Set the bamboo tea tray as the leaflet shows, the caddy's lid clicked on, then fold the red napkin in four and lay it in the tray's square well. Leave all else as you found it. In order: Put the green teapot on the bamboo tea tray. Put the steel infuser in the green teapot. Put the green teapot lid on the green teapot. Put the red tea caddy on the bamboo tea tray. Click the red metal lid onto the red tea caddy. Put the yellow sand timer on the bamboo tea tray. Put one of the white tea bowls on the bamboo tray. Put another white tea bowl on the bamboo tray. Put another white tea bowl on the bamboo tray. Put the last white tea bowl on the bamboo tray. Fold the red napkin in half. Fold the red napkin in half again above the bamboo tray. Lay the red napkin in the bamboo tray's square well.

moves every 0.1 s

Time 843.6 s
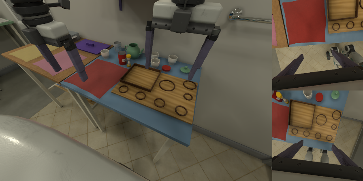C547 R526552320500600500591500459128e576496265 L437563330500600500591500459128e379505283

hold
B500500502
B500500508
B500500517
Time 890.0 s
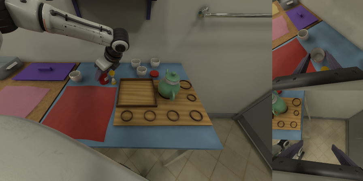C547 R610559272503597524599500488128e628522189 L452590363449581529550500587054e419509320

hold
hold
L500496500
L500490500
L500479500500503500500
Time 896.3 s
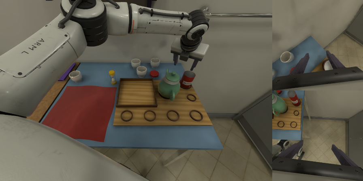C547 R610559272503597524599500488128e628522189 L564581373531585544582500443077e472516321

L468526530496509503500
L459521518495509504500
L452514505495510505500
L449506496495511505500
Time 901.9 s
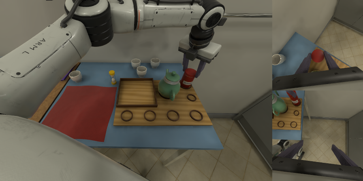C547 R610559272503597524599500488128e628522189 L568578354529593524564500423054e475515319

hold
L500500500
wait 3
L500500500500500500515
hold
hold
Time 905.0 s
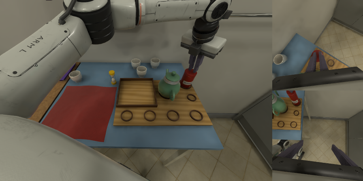C547 R610559272503597524599500488128e628522189 L568573353529593524564500423012e476513318

L501500501
L502500502
L501500501
hold
hold
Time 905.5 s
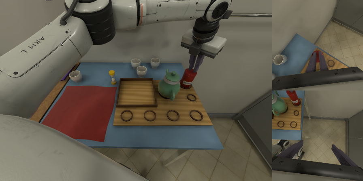C547 R610559272503597524599500488128e628522189 L569573353529593524564500423012e477514318

hold
L500502500
L500505500
L500507500
L500508500
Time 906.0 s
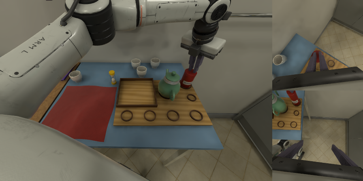C547 R610559272503597524599500488128e628522189 L569574354529593524564500423012e477514318

L500511500
L500513500
L500515500
L500518500
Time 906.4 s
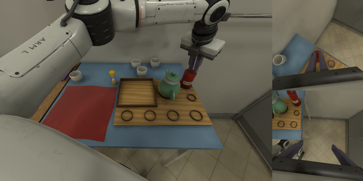C547 R610559272503597525599500488128e629522190 L569575354530592525564500423012e476515319

L500521500
L500524500
L500526500
L500527500
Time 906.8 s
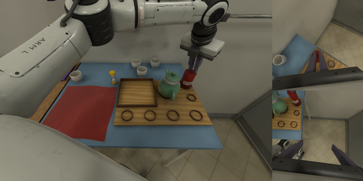C547 R610559272503597525599500488128e629523190 L569575354531592526564500423012e476515319

L500528500
hold
L500529500
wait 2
L500514501
L501499501
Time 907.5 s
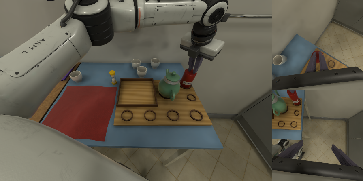C547 R610559272503597525599500488128e629522190 L569575354530592525564500423012e476515319

L501484501
L502472501
L501479500
L500494500
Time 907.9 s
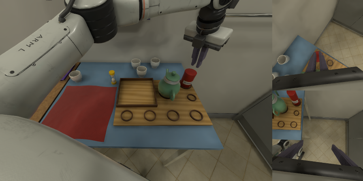C547 R610559272503597524599500488128e628522189 L569566354529593524564500423012e478512317

hold
hold
L490500501501500500539
L479501501e474494510
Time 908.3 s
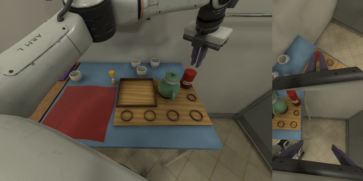C547 R610559272503597524599500488128e628522189 L567567354529593524564500423012e476512318

L466501502500500499500e459491513
L456501501500500499500
L450501501501500499500
L449502500501500499500
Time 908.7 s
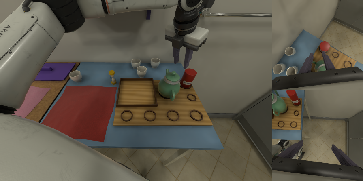C547 R610559272503597524599500488128e628522189 L549567354531592526564500423050e455509323

L449502500500500499500
L448501500500500499500e446499499
L448501500501500499500
L449502501501500499500
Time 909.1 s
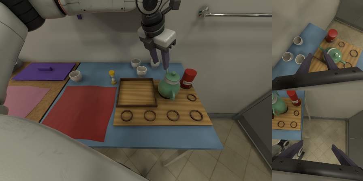C547 R610559272503597524599500488128e628522189 L526567354533590528564500423051e430509323

L449503502
L449503502501500499500
L449504503
L449505504501500499500e455513479
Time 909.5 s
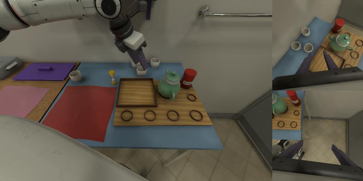C547 R610559272503597524599500488128e628522189 L503568355535589529564500423051e407515317

L450507506e457513476
L451508507501500499500
L452511507
L455513507500500500500
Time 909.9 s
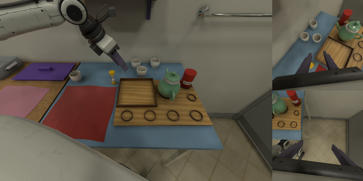C547 R610559272503597524599500488128e628522189 L481572358537588531564500423051e389523306

L465511505500500500500
L477508503
L489505501
L497502501
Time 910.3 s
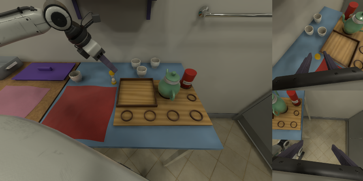C547 R610559272503597524599500488128e628522189 L470576360537587531564500423051e382528299

hold
L500500500
L500501500
L500506500
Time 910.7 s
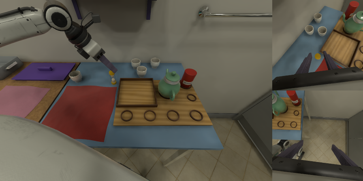C547 R610559272503597524599500488128e628522189 L470576360537588531564500423051e382528299

L500512500
L500518500
L500521500
L500518500
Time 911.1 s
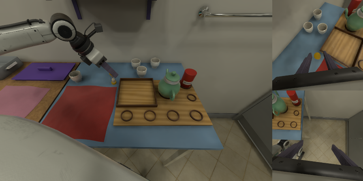C547 R610559272503597524599500488128e628522189 L470584360537588531564500423051e382530299

L500513500
L500506500501500499500
hold
L500500500500500500500
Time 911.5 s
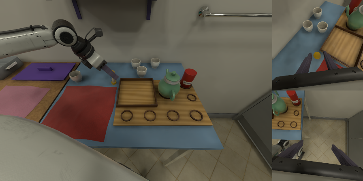C547 R610559272503597524599500488128e628522189 L470587360538587531564500423051e381531298

hold
L500500500500500500469
hold
hold
hold
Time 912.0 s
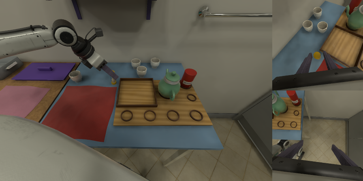C547 R610559272503597524599500488128e628522189 L470587360537587531564500423039e381530298

hold
hold
L500499500
L501493500
L502485498500500500490
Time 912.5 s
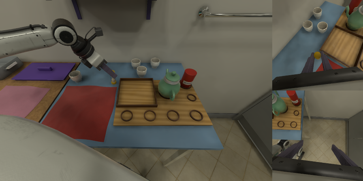C547 R610559272503597524599500488128e628522189 L470585360538587531564500423027e381530298

L508477491
L516471483e507487506
L525470476
L532473471
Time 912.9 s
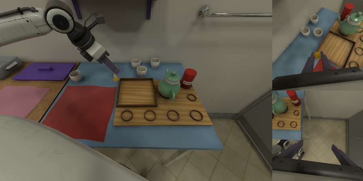C547 R610559272503597524599500488128e628522189 L477573353537587532564500423027e384525301

L536477469
L538480469
L540483470
L542485472e533474519
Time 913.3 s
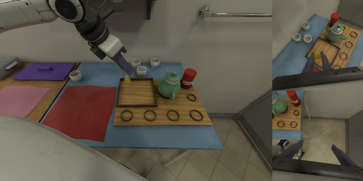C547 R610559272503597524599500488128e628522189 L494564339537587532564501423027e395517310

L544487474
L546488475
L548490478
L549492481e550478511
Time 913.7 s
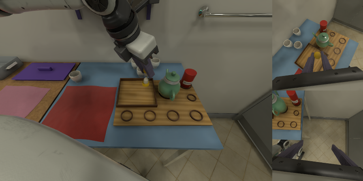C547 R610559272503597524599500488128e628522189 L514559328537587531564500423027e415505317

L550495484e552480507
L551498488e553486504
L552501493e552493503
L552505497e552497501
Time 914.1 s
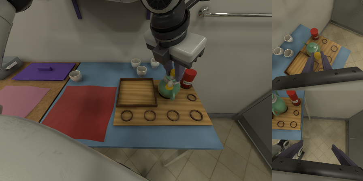C547 R610559272503597524599500488128e628522189 L537558322537588531564500423027e439498320

L551509502e549502499
L550514507
L546521513
L540529516501500499500
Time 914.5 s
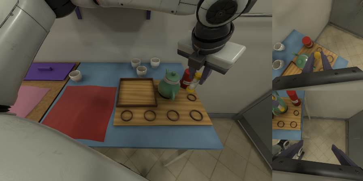C547 R610559272503597524599500488128e628522189 L559564325537588531564500423027e461502319

L530534515
L519535512e517518502
L508528507
L501519504
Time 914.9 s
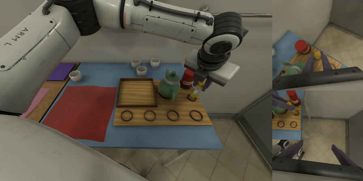C547 R610559272503597524599500488128e628522189 L569579329538587532564500423027e470510319

L499510501
L499503501
hold
hold
L500503501
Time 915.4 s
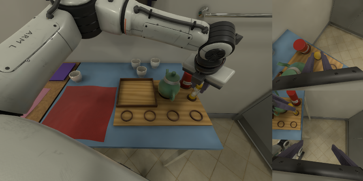C547 R610559272503597524599500488128e628522189 L569581330538587532564500423027e470511320

L501505501
L501506500
L500506500
hold
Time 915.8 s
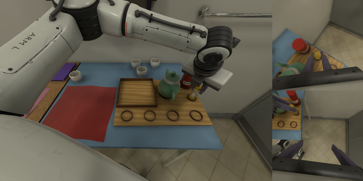C547 R610559272503597524599500488128e628522189 L569584330538587532564500423027e470513320

L500501500
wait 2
L500501500500500500540
L500501500500500500540
L500501500500500500540
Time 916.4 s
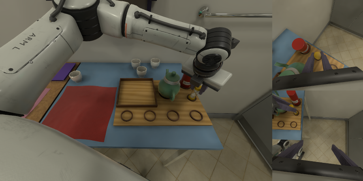C547 R610559272503597524599500488128e628522189 L569584330538587532564500423037e470513320

L500501500500500500540
L500500500500500500532
hold
hold
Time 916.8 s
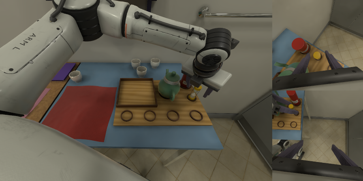C547 R610559272503597524599500488128e628522189 L569584330538587532564500423067e470513320

hold
hold
hold
L499494500
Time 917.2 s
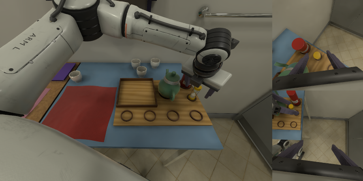C547 R610559272503597524599500488128e628522189 L569584330538587532564500423080e470513320

L497486498
L494474498500498500500
L489463500501493500500e492477494
L483460508502489499500e488474493
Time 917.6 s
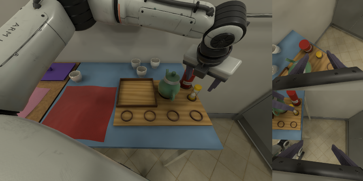C547 R610559272503597524599500488128e628522189 L565571330536586535569500428080e467507319

L477466520501486498500e483481497
L473480532501485498500e481490501
L473495541502485499500e483498504
L474507544502485499500e487504505
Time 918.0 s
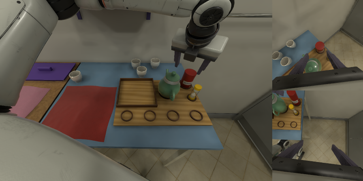C547 R610559272503597524599500488128e628522189 L553564345529585545584500446080e460501319

L476516544502485499500
L479520544502486499500
L481523543502487499500
L481524542503489499500
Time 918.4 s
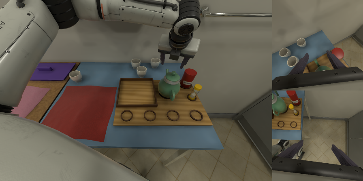C547 R610559272503597524599500488128e628522189 L543574367520582553594499466080e456508323

L482524542502490500500e499513505
L484523543502491500500
L486520544502492499500
L486513545501494500500
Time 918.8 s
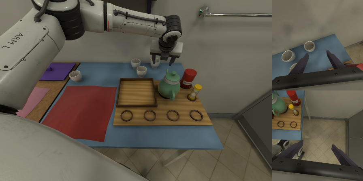C547 R610559272503597524599500488128e628522189 L537583384513582556597500477080e456514325

L487503545501495500500
L489498538501496500500
L491499529501498500500
L494500517501499499500
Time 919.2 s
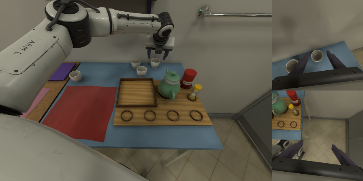C547 R610559272503597524599500488128e628522189 L532583400510581557598500482080e459519325

L498499507
L500499501501500500500e501496499
hold
hold
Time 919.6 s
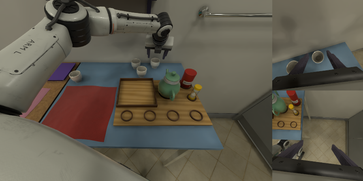C547 R610559272503597524599500488128e628522189 L532583400511581558598500482080e459519325

L500500500
L500503500
L500509500
L500515500
L500520500
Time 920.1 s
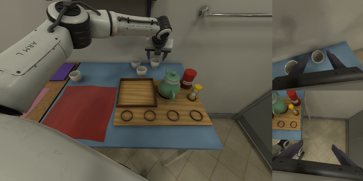C547 R610559272503597524599500488128e628522189 L532586401510581558598500482080e459520326

L501520500
L501516500
L500510500
hold
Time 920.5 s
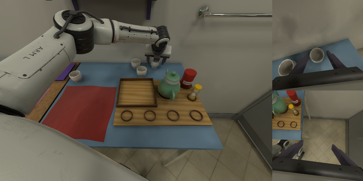C547 R610559272503597524599500488128e628522189 L532594400511581558598500482080e460524326

hold
hold
L500500500500500500469
hold
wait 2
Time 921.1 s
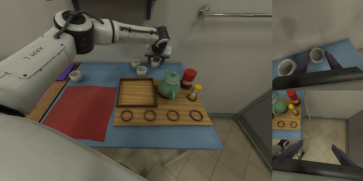C547 R610559272503597524599500488128e628522189 L532594401511581558598500482058e460524326

hold
hold
L500497499
L502491497500501500500
L507484490500504500500
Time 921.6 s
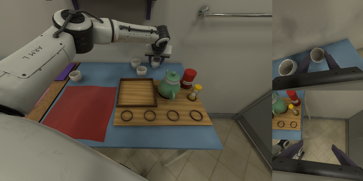C547 R610559272503597524599500488128e628522189 L532592400511581558598500482058e459523326

L515480478500508500500e495484498
L521478468500512500500e494482498
L524477461500515500500e492483498
L524476458500516500500e492483497
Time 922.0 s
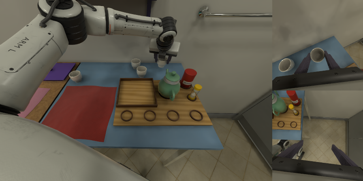C547 R610559272503597524599500488128e628522189 L541582387521580556594500465058e456516325

L523476456499517500500e493484497
L522475455499518500500e493485497
L521476455499518500500e494486496
L520476454500518500500
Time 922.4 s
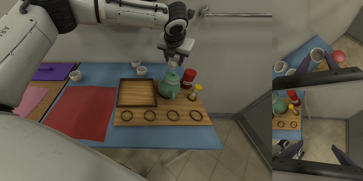C547 R610559272503597524599500488128e628522189 L552570364537581547579500438058e453507323

L518476454500517500500
L516476453500517500500
L515477452499517500500
L514480451499516500500e501489495
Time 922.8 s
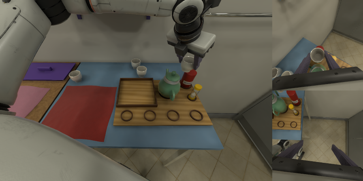C547 R610559272503597524599500488128e628522189 L558561345546581537562500422058e452504322

L514482450500516500500e503489495
L512487448500515500500e504491496
L510494447500514500500e506493496
L508507450500514500500e507499498
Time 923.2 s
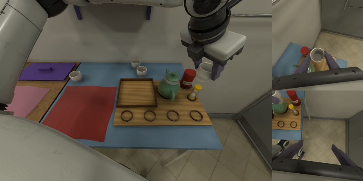C547 R610559272503597524599500488128e628522189 L563555322553580526543501410058e454500320

L506524456499513500500
L504538466499511500500
L502547478499510500500
L501548488499509500500e503523509
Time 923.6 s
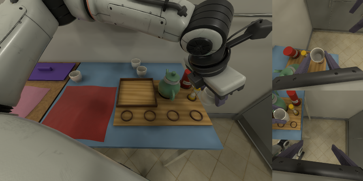C547 R610559272503597524599500488128e628522189 L565570307557581515526500403058e457506322

L500545494500508500500e501522508
L500537497500506500500e502519506
L500526499
L500514500500501500500
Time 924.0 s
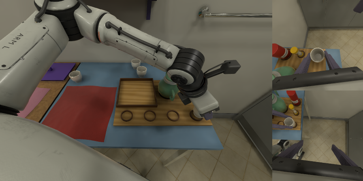C547 R610559272503597524599500488128e628522189 L566587305558581510517500401058e458515325

hold
hold
hold
hold
L499502502
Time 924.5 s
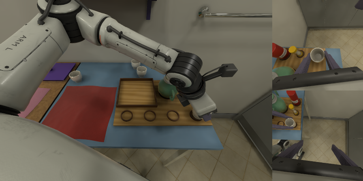C547 R610559272503597524599500488128e628522189 L566588305558581510517500401058e458516325

L499504503
L499506502
L500506500
hold
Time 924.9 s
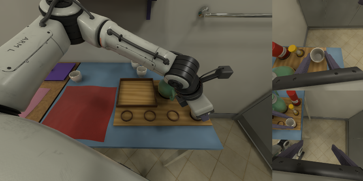C547 R610559272503597524599500488128e628522189 L565591306558581510517500401058e458517325

L500501500
hold
hold
L500501500500500500523
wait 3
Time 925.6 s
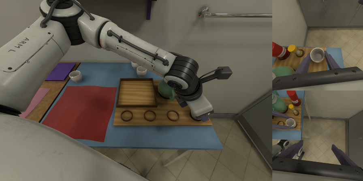C547 R610559272503597524599500488128e628522189 L565591306558581510517500401065e458517325

L500500500
hold
L498494500
L496486499
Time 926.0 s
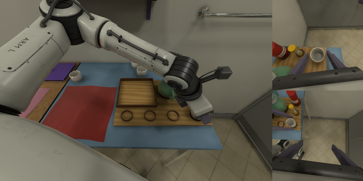C547 R610559272503597524599500488128e628522189 L565590306558581510517500401081e457517325

L490476499500497500500
L483467501500493500500e485477495
L476463505500489500500
L467466510500487501500
